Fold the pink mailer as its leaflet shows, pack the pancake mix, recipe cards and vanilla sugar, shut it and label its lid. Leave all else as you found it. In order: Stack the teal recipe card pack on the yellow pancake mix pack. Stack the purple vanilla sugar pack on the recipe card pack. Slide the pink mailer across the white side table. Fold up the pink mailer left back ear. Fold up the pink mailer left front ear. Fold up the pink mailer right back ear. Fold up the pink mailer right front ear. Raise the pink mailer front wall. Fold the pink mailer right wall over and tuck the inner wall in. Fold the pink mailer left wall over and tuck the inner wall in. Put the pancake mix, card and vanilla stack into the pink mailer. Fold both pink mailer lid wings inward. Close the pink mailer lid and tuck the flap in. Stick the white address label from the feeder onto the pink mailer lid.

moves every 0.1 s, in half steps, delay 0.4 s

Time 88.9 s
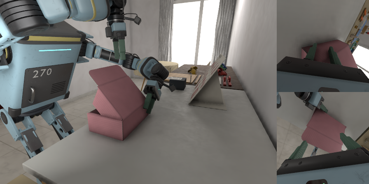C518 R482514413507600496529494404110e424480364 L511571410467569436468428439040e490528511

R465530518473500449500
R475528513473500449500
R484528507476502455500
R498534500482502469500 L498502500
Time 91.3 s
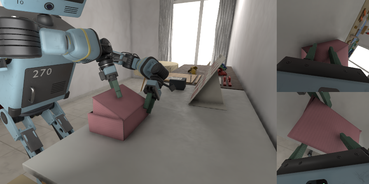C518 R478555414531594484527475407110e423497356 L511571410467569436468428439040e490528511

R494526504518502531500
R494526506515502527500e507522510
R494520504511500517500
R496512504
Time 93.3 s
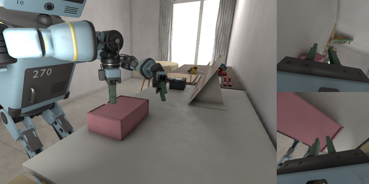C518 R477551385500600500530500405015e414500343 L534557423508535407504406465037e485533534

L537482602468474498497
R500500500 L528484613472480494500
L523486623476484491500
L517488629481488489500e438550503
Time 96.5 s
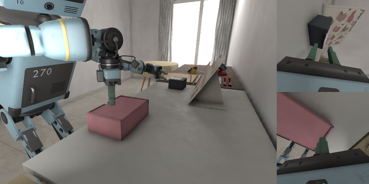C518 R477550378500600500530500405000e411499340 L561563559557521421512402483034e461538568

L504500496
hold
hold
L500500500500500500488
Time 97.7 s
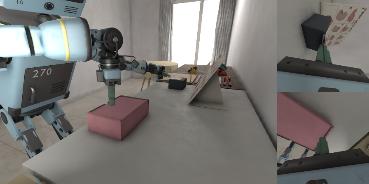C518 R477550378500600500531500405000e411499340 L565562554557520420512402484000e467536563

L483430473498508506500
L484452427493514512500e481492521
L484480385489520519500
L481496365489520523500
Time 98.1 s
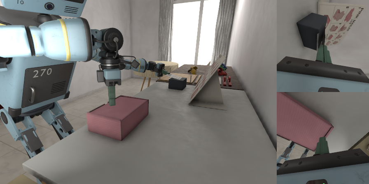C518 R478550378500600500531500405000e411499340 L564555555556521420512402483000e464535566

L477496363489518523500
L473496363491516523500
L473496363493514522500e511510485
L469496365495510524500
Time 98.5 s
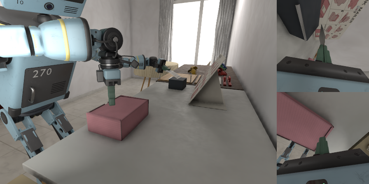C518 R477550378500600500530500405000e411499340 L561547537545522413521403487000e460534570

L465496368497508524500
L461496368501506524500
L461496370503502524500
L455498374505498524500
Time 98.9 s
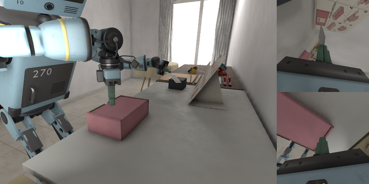C518 R477550378500600500530500405000e411499340 L555546508531523408536407489000e461538567

L451500378507496522500e521488485
L452498392509496518500e523482485
L453498404509494514500
L453498416509492510500
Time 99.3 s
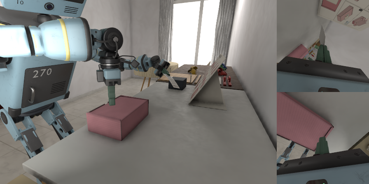C518 R477550378500600500531500405000e411499340 L547545479523529407552416487000e464539564

L452500422510492505500
L452498428510492501500
L450498431510492499500
L448500435510492497500
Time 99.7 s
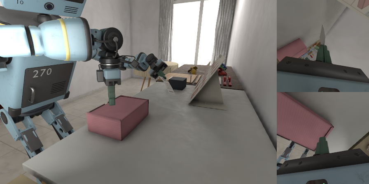C518 R477550378500600500531500405000e411499340 L537545456523537410562423484000e469536560

L449500437510492493500
L447498439507492488500
L443496441507492484500
L441496443507490480500
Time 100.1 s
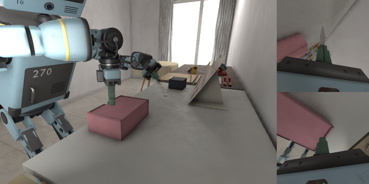C518 R477550378500600500531500405000e411499340 L526545441527544414564425482000e474535555

L439496443505490476500
L433496443503492474500e498546434
L427496448503494472500e494544430
L417496450502494468500e486550429
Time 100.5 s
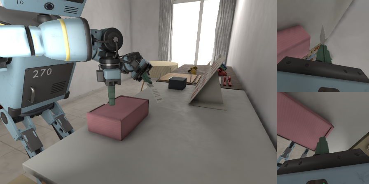C518 R477550378500600500531500405000e411499340 L516544429535546418559421481000e476541546

L407498455500496466500e476552427
L398498459500498466500e468552430
L398496465498498468500e462550434
L413496475497500474500e465540446
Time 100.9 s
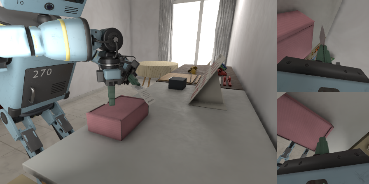C518 R477550378500600500530500405000e411499340 L499544416549539422542411482000e476551532

R502502502 L433500484499500480500e472530463
R511502515 L464512492499500488500e479520487
R520502531 L488528497e484514509
R531506546 L502550500e483514525
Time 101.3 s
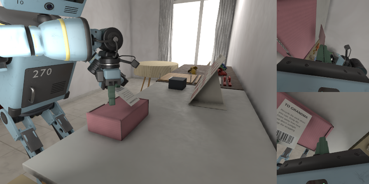C518 R477550378500600500531500405000e411499340 L478543407559526423520404483000e470562517

R537506556 L502556502e481514527
R533506552 L500548502e485512523
R524504539 L500534500e489508515
R513502519 L500518498
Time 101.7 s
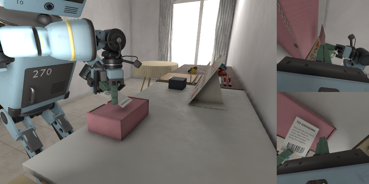C518 R480551383500600500531500405000e413499342 L471547406560521423513402484000e465567513

R504502506
hold
R500500500
hold
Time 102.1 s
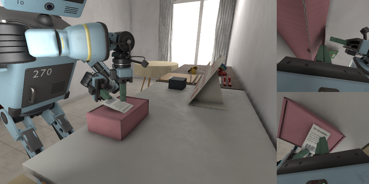C518 R486552393500600500531500405000e421500351 L471556406560521423513402483000e462569517

hold
R502522498500498500500
R506544496500496500500
R504548498
R502536500
R500528500
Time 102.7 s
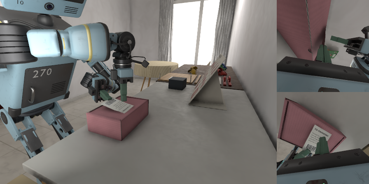C518 R487552393500600500531500405000e421500352 L471557406560521423513402483000e461570518

R500522500
R500518500
L498500502500500500511
L498496502
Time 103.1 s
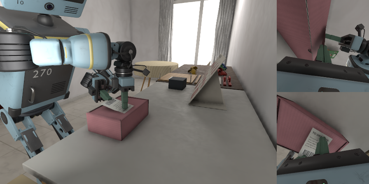C518 R487561392500600500532500405000e422505353 L471557406560521423513402483000e461570518

R500518500 L496494504
L495492510
R500516500 L491492519
R500504500 L492480536498492498500
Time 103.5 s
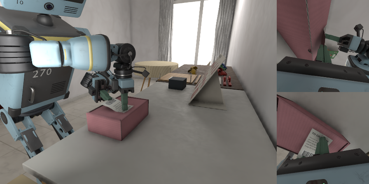C518 R487561392500600500532500405000e421505352 L471557406560521423514402484003e461570518

R496494502 L499470556498480494500e487508515
R473488523 L522466575495462490500e480512509
R452488541e489486487 L545464588493446488540e474518503
R460498534 L553464595491440486540e472520497
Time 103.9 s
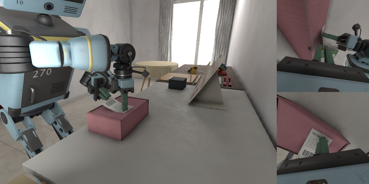C518 R487561392501600500532500405000e421505352 L469555408560521423513402483011e461570519

R483508515 L553466595491438486540e464524494
R496522504 L544472580491448488539e454528492
R500524500 L533478560493460490500e456526492
R500516500 L518490535498476494500e472516494
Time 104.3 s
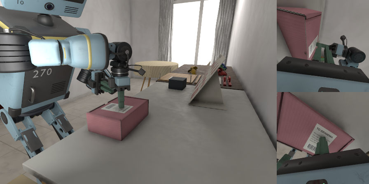C518 R482560397500600500532500405000e420504351 L473548423579515440511401490017e457572521

hold
hold
hold
hold
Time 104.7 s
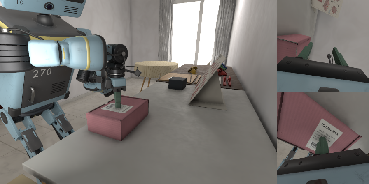C518 R480562399501600500532500405000e420504350 L482542440596505472505400499070e448577520

R500514500
R500502500
R494490502
R469486516
R447488525
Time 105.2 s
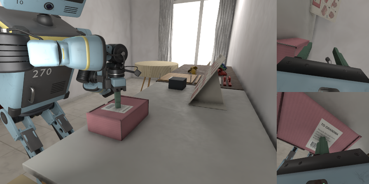C518 R480562399501600500532499405000e420504350 L483542442597504476504400499070e447578520

R455500520
R480510509
R496520504
R500524502
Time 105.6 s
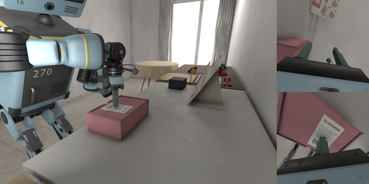C518 R476560401500600500532500405000e419504349 L483542442597504476504400499070e447578520

R500516500
R500516500
hold
hold
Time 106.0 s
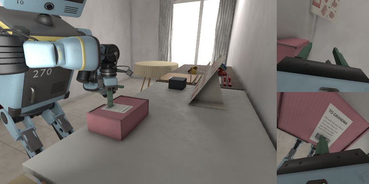C518 R472562403500600500532500405000e418505348 L483542442597504476504400499070e447578520

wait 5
L504500500
hold
hold
hold
R500496500
R498476498500500500540e498482496
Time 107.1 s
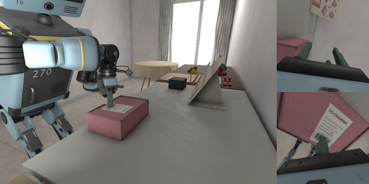C518 R472562403501600500532499405000e418505347 L483542442597504476504400499070e447578520

R489454483496498494540e485466483
R476444463491496486540e468460466
R461452438487492477540e443464443
R448468421482490469540e418472424
R441472411478488467528
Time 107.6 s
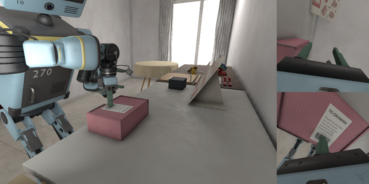C518 R472560403501600500532500405000e418504347 L484542442597504476504400499070e447578520

R441470411478488467500
R443468413478488465500
R443472417480490467500
R452476432483492473500
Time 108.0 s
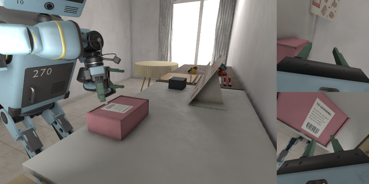C518 R464550391517598491536485408056e406496336 L484542442597504476504400499070e447578520

R465482450487494481500e421502476
R483492473491496490500e455494488
R495498490e486496497
R500500498500500500500
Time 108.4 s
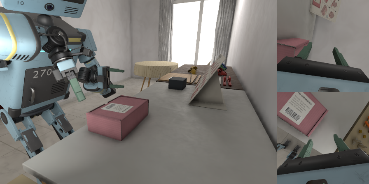C518 R451544372543588478536462415070e382495322 L484541442597504476504400499070e447579519

R500500500
R500500500
hold
hold
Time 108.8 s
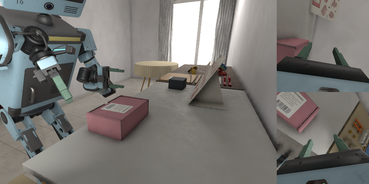C518 R447542365552582474535453419070e371495318 L484542442597504476504400499070e447578520

hold
hold
L498500500
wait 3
L510486503
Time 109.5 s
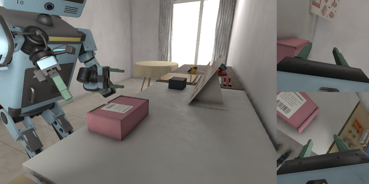C518 R447542365551582475535453419070e371495318 L484542442597504476504400499070e447578520

L522468507
L535450510
L539442512e541478488
L535446512
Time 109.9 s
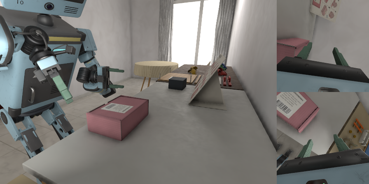C518 R447542365551582475535453419070e371495318 L483541442597504476504400499070e447578520

L527460511
L514478505
hold
hold
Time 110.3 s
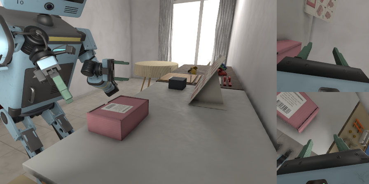C518 R447542365551582475535453419070e371495318 L491531444597504476504400499070e453575517

hold
hold
hold
hold
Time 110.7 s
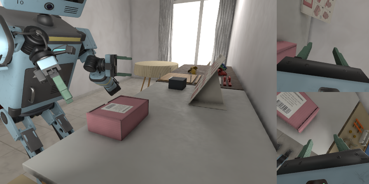C518 R447542365551582475535453419070e371495318 L493527445597504476504400499070e456573516

hold
hold
hold
hold
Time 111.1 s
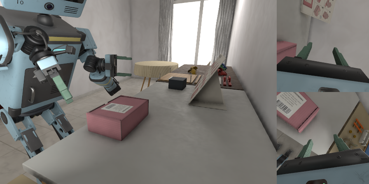C518 R447542365551582475535453419070e371495318 L493527445597504476504400499070e456573516

hold
hold
hold
hold
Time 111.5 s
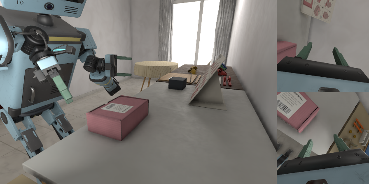C518 R447542365551582475535453419070e371495318 L493527445597504476504400499070e456573516

done
